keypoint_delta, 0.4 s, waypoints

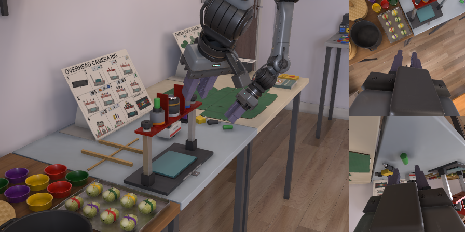R 227 646 1692, -66 74 -12, 18 0 -98, 42. L 44 284 895, -24 83 51, 90 0 43, 25. Base. Camera 1480, 0 35 93, 100 0 0

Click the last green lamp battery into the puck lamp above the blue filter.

R501535502499499498501499499 L500500500 B500500500
